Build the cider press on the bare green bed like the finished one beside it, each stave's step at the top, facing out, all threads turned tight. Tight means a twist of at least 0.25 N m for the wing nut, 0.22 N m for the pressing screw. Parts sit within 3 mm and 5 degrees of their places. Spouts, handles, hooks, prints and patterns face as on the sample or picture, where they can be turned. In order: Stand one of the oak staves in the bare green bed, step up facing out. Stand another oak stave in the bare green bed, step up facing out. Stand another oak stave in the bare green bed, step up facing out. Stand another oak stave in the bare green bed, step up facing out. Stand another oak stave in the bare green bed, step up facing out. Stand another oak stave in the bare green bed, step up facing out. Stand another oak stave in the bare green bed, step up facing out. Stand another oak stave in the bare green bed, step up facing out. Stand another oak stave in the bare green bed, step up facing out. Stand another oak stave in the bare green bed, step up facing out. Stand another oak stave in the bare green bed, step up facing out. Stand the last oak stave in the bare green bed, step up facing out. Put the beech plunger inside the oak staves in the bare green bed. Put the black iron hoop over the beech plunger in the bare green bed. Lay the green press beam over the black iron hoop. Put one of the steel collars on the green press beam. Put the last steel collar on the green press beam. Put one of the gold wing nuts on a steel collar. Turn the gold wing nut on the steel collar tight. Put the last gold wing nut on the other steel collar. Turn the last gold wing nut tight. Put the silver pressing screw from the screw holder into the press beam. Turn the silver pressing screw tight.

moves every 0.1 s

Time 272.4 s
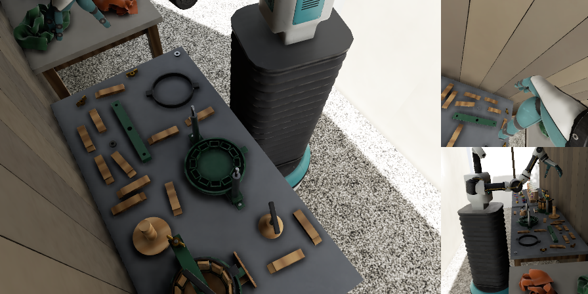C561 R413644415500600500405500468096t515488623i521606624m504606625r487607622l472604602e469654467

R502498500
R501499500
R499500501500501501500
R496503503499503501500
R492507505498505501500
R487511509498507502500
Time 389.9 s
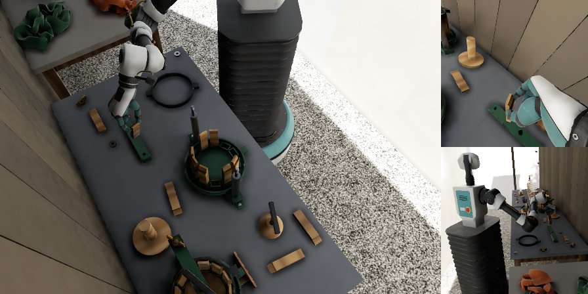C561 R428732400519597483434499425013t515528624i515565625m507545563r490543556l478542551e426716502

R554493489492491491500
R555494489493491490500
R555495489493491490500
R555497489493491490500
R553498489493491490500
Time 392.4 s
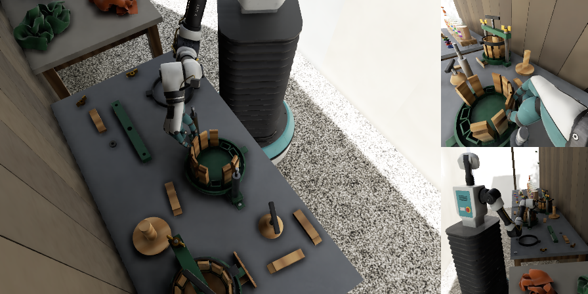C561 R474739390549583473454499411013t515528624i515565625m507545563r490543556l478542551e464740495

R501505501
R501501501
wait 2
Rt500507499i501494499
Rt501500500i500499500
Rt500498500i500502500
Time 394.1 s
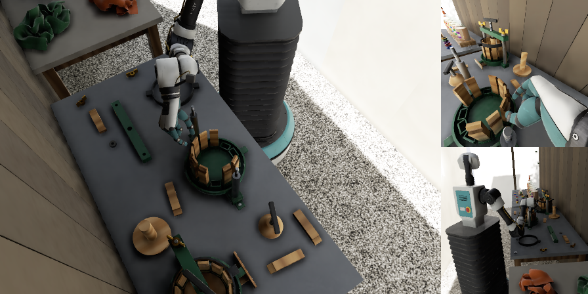C561 R469735392548584473454498411019t515523625i515570626m507544565r490542558l478541553e458738496

R463499507505503507500m500500506
R455509509508505510500t500498500i500502500m499500506r500498506l501499505
R452514513509506512500m499499505r500499505
R452513517510507514500r500499505
R453512521511507515500m500500502l500500502
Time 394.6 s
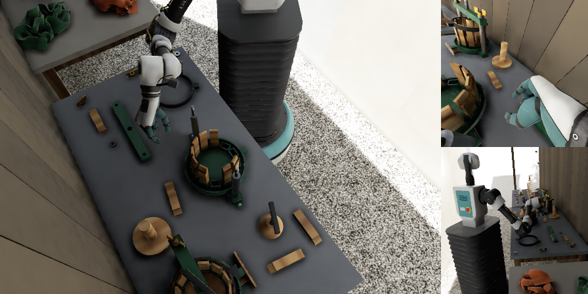C561 R448740396532593481447501415022t515521625i515573626m506543573r490540565l479539558e441729501

R454511524512508515500
R454510526512508515500
R455510527512508514500
R456509528512509514500
R457508528512509514500
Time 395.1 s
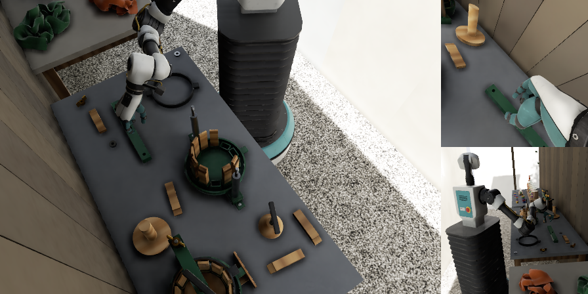C561 R423747411506600499434503425022t515521625i515573626m506544574r490540566l478539559e430721507

R457507529512509513500
R455507529512509513500
R455507528512509512500
R454508528512509512500
R455509527511509511500
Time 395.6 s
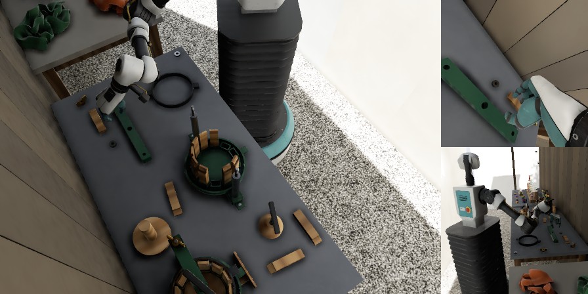C561 R402751423488598517424503435022t515521625i515573626m506544574r490540566l478539559e423713512

R454509526511509510500
R453511525510508509500
R456512521509507508500
R461513518507506507500
R472512513505504505500
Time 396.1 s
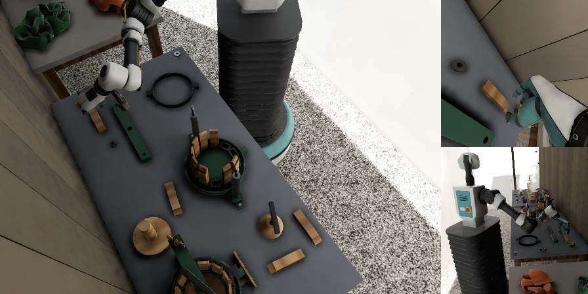C561 R380757435479591535416501446022t515521625i515573626m506544574r490540566l478539559e421711513

R481511508
R491508505
R496506503
R499503502
hold
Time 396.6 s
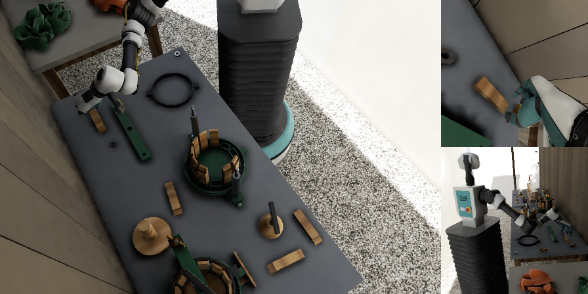C561 R374761438477590537415500447022t515521625i515573626m506544574r490540566l478539559e422713513

hold
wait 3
R500504501
R500509501
R499514502
R499514502
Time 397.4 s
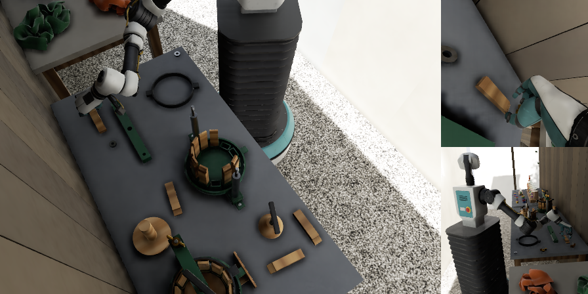C561 R373764438477590537415500447022t515521625i515573626m506544574r490540566l478539559e424715512

R499513502
R500511502
hold
R501501501
hold
Rt500506500i500494500
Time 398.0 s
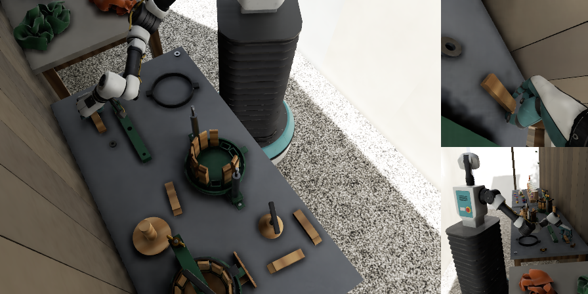C561 R373770438477590537415500447022t515521625i515573626m506544574r490540566l478539559e427718512

hold
Ri500494500
Rt500505500i500494500
Rt500501500i500498500
Rt500502499i500497499r500500499
R501497501i500498499m500500499l501500499
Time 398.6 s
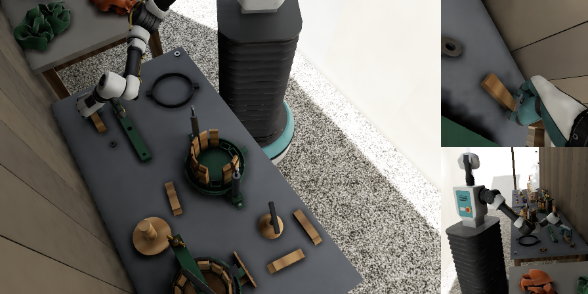C561 R373770438477590537415500447014t515526625i515567626m506544574r490540566l478539559e426718512

R502491500m500500498r500501498
R503483498499500500500
R504475494498500499500
R506471491498500498500
R509470488498500498500
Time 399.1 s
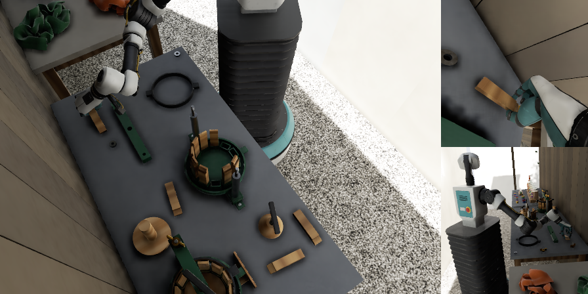C561 R374762436478591535415500447014t515526624i515567626m506544572r490541564l479540558e423713512

R511472485497500498500
R513475481
R513478480498501499500
R513483481498501499500
R511488484498500499500
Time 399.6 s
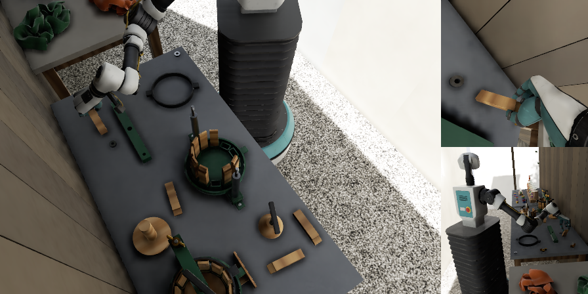C561 R380751428481593532415500448014t515526624i515567626m506544572r490541564l479540558e425715505

R507493490
hold
hold
hold
Rt501506499i501494499m500500499r500500499l500500499
R501497501t501511498i501490497m500500497r500500497l500500498
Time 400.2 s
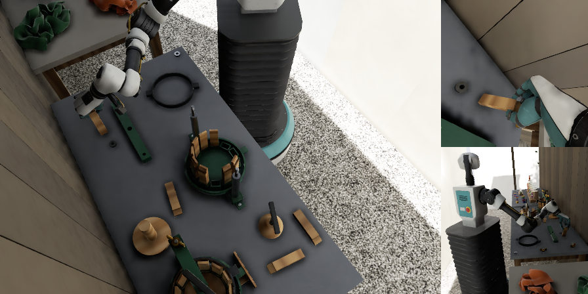C561 R381750425481593531415500447013t515526624i515566626m506544572r490541564l479540558e427716502

R501489501t501513497i502487496l500500498
R501479501t501513497m500500497r500500497l501501498
R499464500499497503500t501514497m500500497r500500497l501501498
R498454500499495507500m500500497l501501498
R495451499499492511500m500500497r500501497l500500498
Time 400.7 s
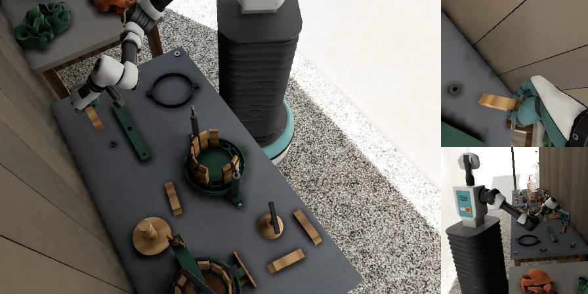C561 R380739425476593529417496444012t515528624i516565625m506544567r490541560l479541554e422710504

R494458499499491513500
R494467499499492511500m500500497r500501498l500500498
R496476499499494507500
R498485500
R500493500500499501500m500501499r500501499l500501499
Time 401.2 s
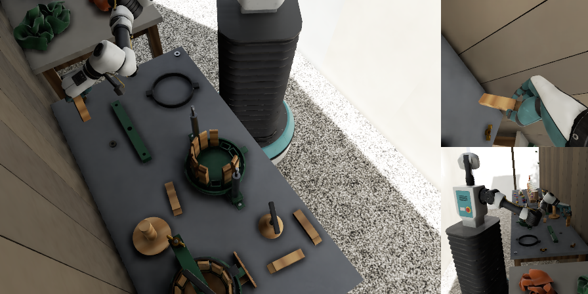C561 R377724424460588524425483436012t515528624i515566625m506544563r490542557l479541552e414697508

hold
hold
hold
B501501500
B503503498
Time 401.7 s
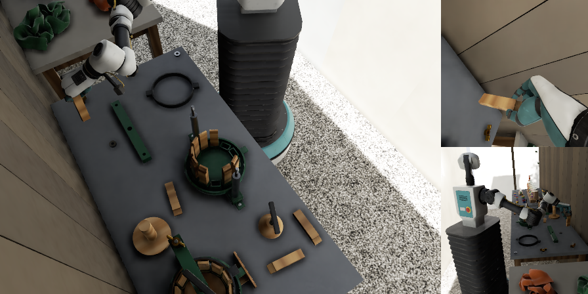C561 R377724424460588525425484436012t515528624i515566625m506545563r490542556l478542551e414697508

B506507496
B509511494
B513515493
B516519491
B519523489
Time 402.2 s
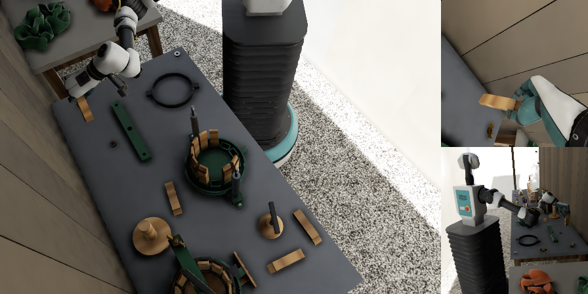C561 R381724422460588525424483437012t515528624i515566625m506545563r490542556l478542551e420697506

B523527486
B526529485
B529532483
B531536482
B534540479
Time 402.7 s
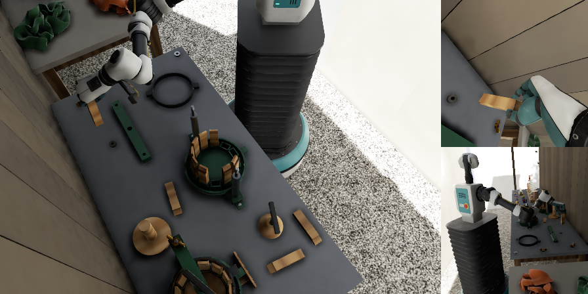C561 R390724419461588527421484441012t515528624i515566625m506545563r490542556l478542551e435697499

B536542478
B539544477
B542547476
B544550475
B545552474
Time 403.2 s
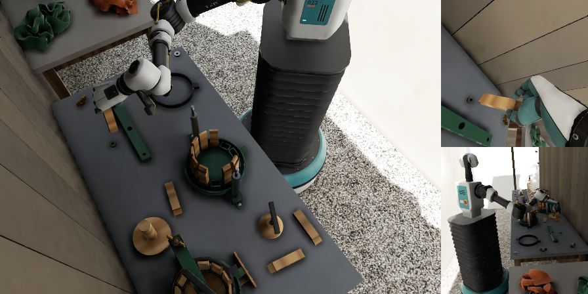C561 R406724411464588531416484448012t515528624i515566625m506545563r490542556l478542551e456697488

B547553472
B549555471
B550556471
B551558470
B552558470
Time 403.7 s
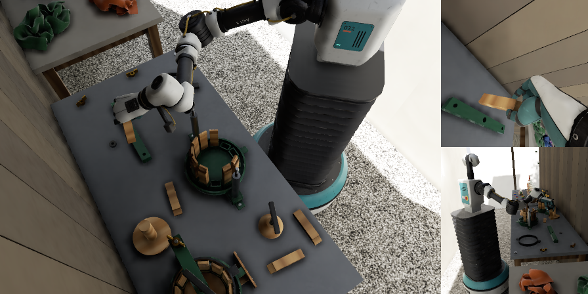C561 R424724400467588534411484457012t515528624i515566625m506545563r490542556l478542551e481697471

B552559470
B553560469
B554560468
B553559469
B553560469
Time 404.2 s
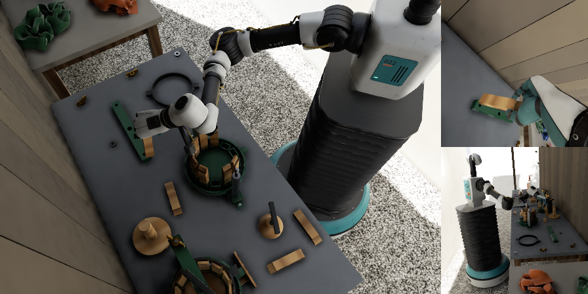C561 R441724386471588538407483467012t515528624i515566625m506545563r490542556l478542551e506697451

B552559470
B552558470
B550556471
B549556471
B548555472
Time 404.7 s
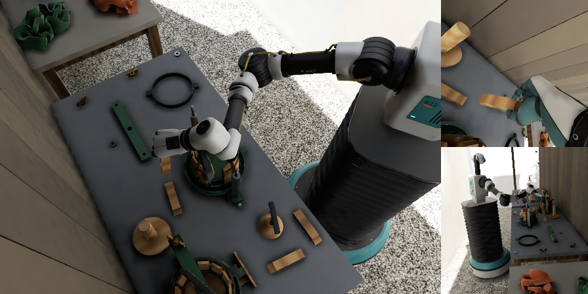C561 R455724372475588540404484477012t515528624i515566625m506545563r490542556l478542551e528697428

B546552473
B545551474
B544549474
B541546476
B538543478
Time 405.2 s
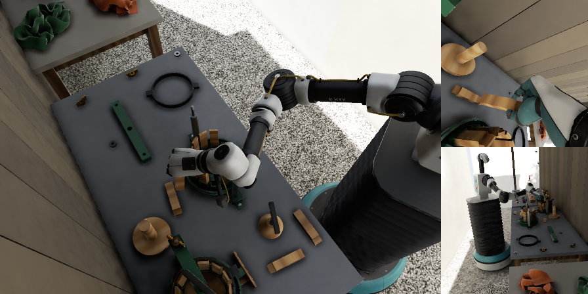C561 R468724356479588543402483486012t515528624i515566625m506545563r490542556l478542551e545697407

B535541479
B533538480
B531535482
B527531484
B524528486
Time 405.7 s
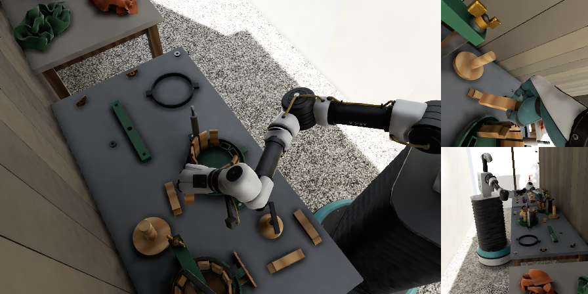C561 R476724344482588544402484493012t515528624i515566625m506545563r490542556l478542551e556697390

B521525487
B519522489
B515517491
B511513493
B508510495
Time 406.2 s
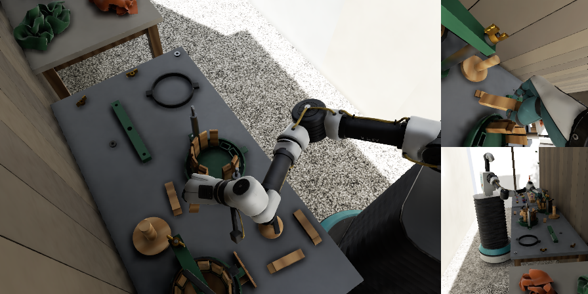C561 R480724338484588545401484497012t515528624i515566625m506545563r490542556l478542551e562697381

B505506497
hold
hold
hold
hold
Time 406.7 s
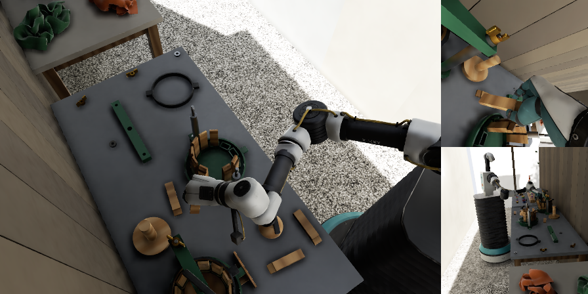C561 R480724338484588545401484497012t515528624i515566625m506545563r490542556l478542551e563697380

hold
hold
R501494500e500497500
R501486500e502494498
R501478500e503491495
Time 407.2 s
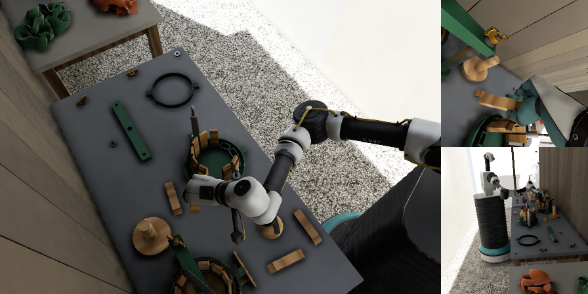C561 R481723338484588545401484497012t515528624i515566625m506545563r490542556l478542551e563696380

R502475500e504490494
R502479500e505491493
R501486500e504495494
hold
R501500500
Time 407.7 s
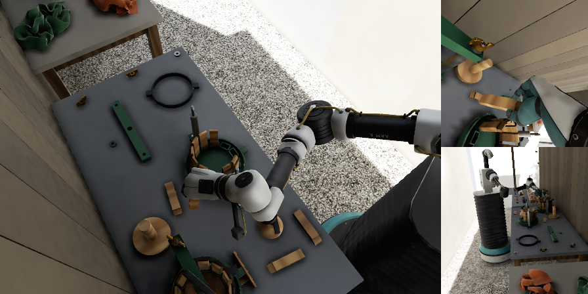C561 R481714338484588545401483497012t515528624i515566625m506545563r490542556l478542551e565693377

R501500499
hold
hold
R503502505501500499500
R505507511503500498500
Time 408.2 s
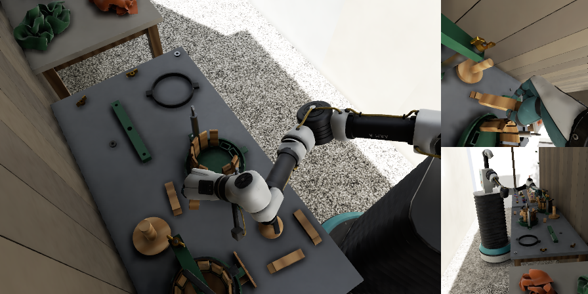C561 R481715338484588545401484497012t515528624i515566625m506545563r490542556l478542551e565693377

R507515515508501496500
R509520515513501493500
R515524516518501492500
R520522520519501493500
R523521527517501495500
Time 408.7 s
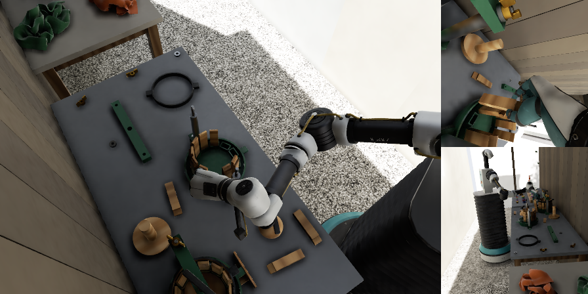C561 R486725347493577563400495496012t515528624i515566625m506545563r490542556l478542551e569700376

R521518531512501497500
R516514527507501499500
R510510518
R505507508
R502505503
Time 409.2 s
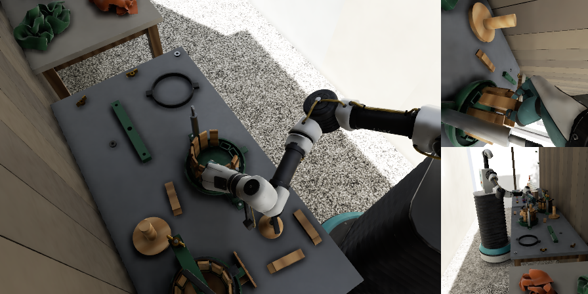C561 R493732359496569572400497497012t515528624i515566625m506545563r490542556l478542551e571693386

hold
hold
hold
R501498499501500500500
hold
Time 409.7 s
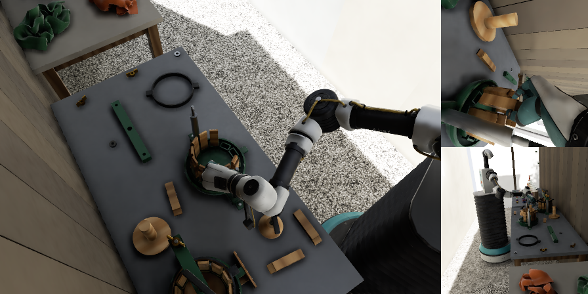C561 R493733359496569572400498497012t515528624i515566625m506545563r490542556l478542551e571694386

R501500499
R501503500502499499500
R501506500
R501507499502498499500
R501506499
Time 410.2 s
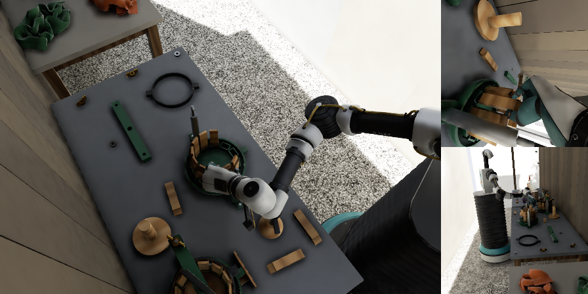C561 R493735359496568574400499496012t515528624i515566625m506545563r490542556l478542551e573699384

R501506499
R501506499
R501508499
R501509500
R501510500
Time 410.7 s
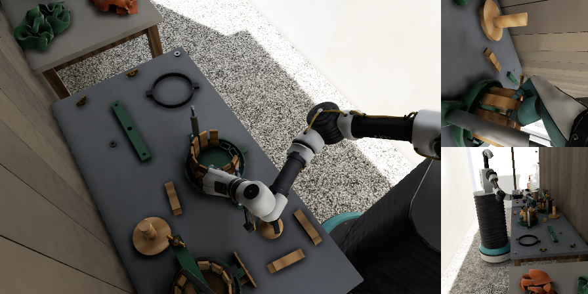C561 R493740359496567574400499495012t515528624i515566625m506545563r490542556l478542551e575703382

R501507500
R501503499
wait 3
Rt501507498i501494499
Rt501500500i500499500
Rt500498500i500502500
Rt500496500i500504500
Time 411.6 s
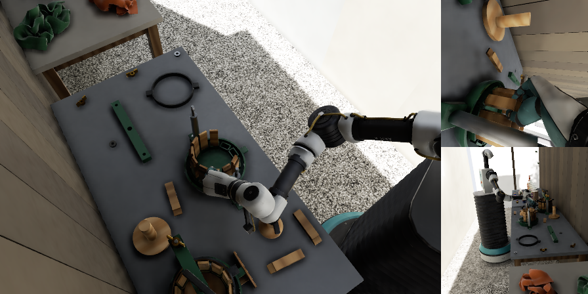C561 R493742359496567574400499495014t515526625i515567626m506545563r490542556l478542551e576705381

hold
Ri500502500
Rt500498500m500499505r500499502l500499501
Rt500499500m500498507r500498506l501498505
R501495498m500498507l500499504
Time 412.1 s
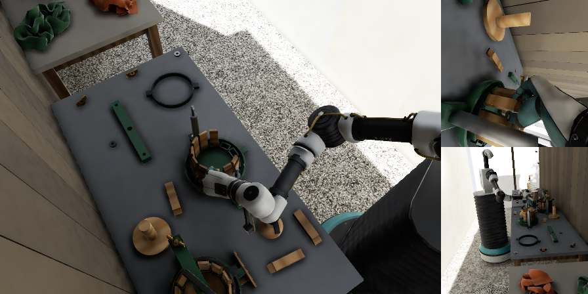C561 R493742359496567574400499495019t515523624i515570625m506543567r490541559l478540553e576705381

R501488494m500500505r500499504l500499503
R500480490m500500502r500500502l500500502
R499474486m500500502r500500502
R491477483497498500500t500498500i500502500m500500502r500500502l500500502
R479486481491494499500r500500502
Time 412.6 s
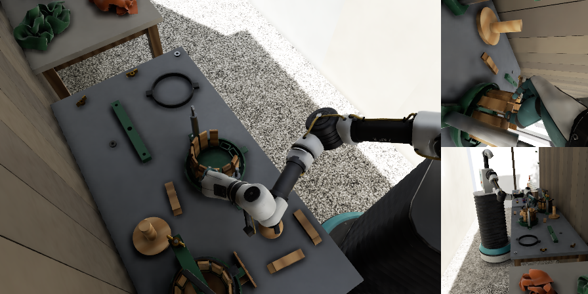C561 R492734354495568573400499494019t515523624i515571625m506543572r490540564l478540557e574704378

R468498482486491498500m500501502r500500502l500500502
R463508485484490498500
R462516487483490497500l501500501
R462521488483490497500l501499501
R462527489483489497500
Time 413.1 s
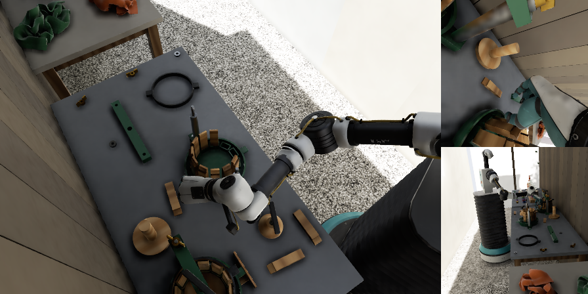C561 R476738347490583555402501481022t515521624i515573625m506544574r490540566l479540559e569702373

R464535490484490497500
R470538493487491497500
R478536494490493497500
R486530497494496499500
R493522499497498500500
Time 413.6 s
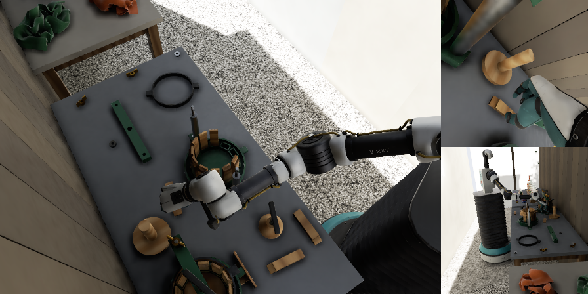C561 R461755342489593534406501467022t515521624i515573625m506544574r490540566l479539560e565705359

R498514500
R500507501
R502503501
R502500501
hold
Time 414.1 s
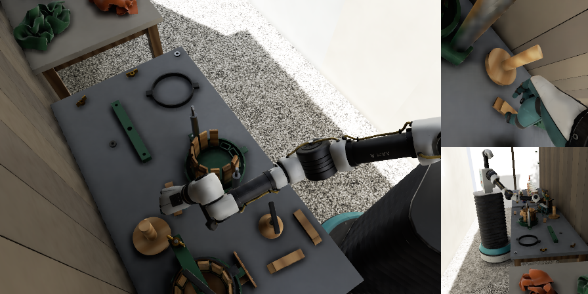C561 R459761342488594533406500466022t515521624i515573625m506544574r490540566l479539560e565706355

hold
hold
R502504501
R502509502
R502514502499500500500
R501513501
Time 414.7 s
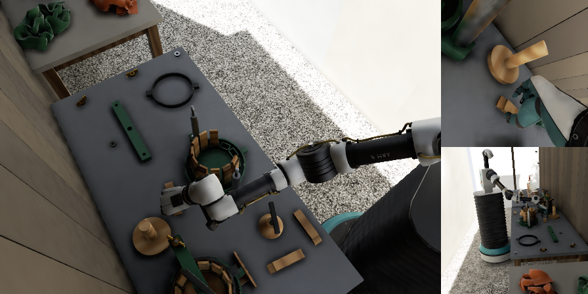C561 R459766343489594532406500466022t515521624i515573625m506544574r490540566l479539560e565706354

R501513501
R502510501
R502505501
hold
hold
Rt500505500i500495500
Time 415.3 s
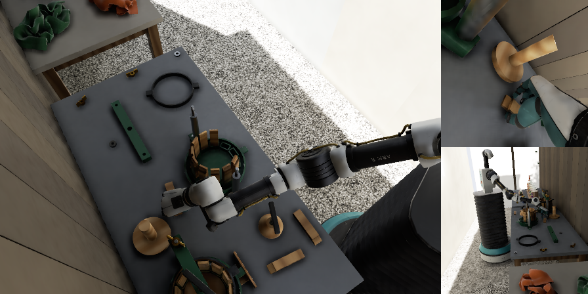C561 R459770343489594532406500466022t515521624i515573625m506544574r490540566l479539560e565707350

hold
Rt500505500i500495500
Rt500505500i500495500
Rt500504500i500495500
Rt500501499i500498499
R502497500t500501499m500500499r500500499l500500499
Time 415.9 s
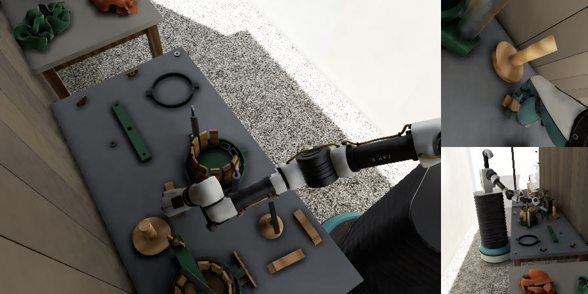C561 R459770343488594532406500466014t515527625i515567626m507544574r490540566l479539560e565707350

R502492501l500501498
R501485501m500500498r500500498
R501477501
R502471500
R502469500
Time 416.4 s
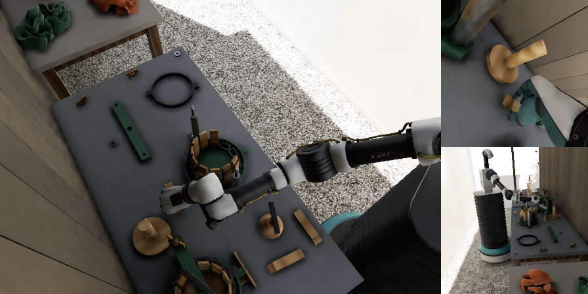C561 R459763343488594532406500466014t515526624i515567625m507544572r490540564l479540558e565706355

R502470500
R502475500
R502479500
R502487499
hold
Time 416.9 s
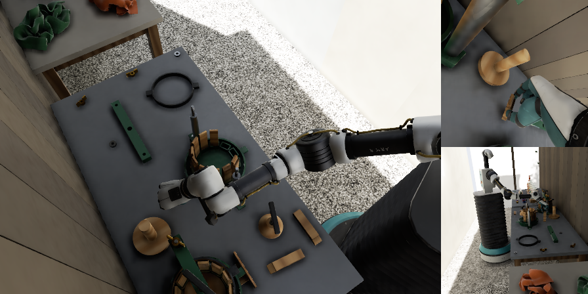C561 R459753343488594532406500466014t515526624i515567625m507544572r490540564l479540558e564703361

hold
hold
Rt500506499i500495499m500500499
R502497500t501510498i501490498m500500497r500501498l500500498
R501490500t501513497i501488497r500500497
R501480499m500500497l501500498
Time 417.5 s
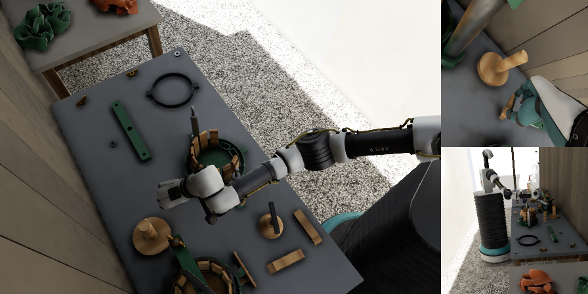C561 R459752343489594532406500466012t515527624i515566625m507544570r490541562l479540556e564703361

R500465497497502499500m500500497r499500497l501501498
R500454494495504498500i502488497m500500497l501501498
R499445490491506498500m500500497r500500497l500500498
R498444486488508497500m500500497r500501497l500500498
R497447484486510497500
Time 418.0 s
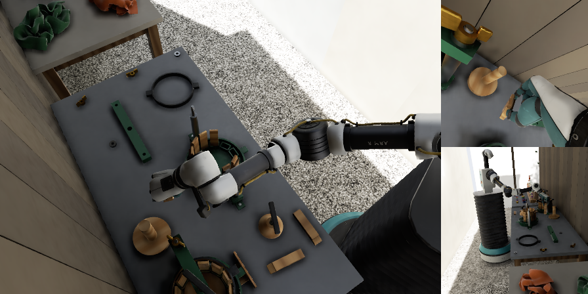C561 R458729338494598520403500475012t515527624i515565625m507544565r490541558l479540553e560694365

R497452482484511497500
R497459482483511497500m500501498r500501498l500501498
R497464482484511498500
R498468482484511499500
R498470482485510500500
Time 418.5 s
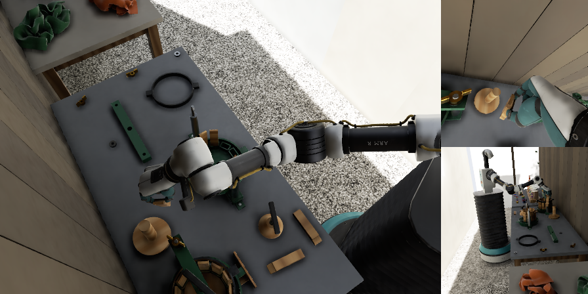C561 R456711328499600494400499494013t515527624i515565625m507545562r490542556l478542551e555688359

R499474485489508500500
R500478488493505500500
R501487493
R501493498
hold
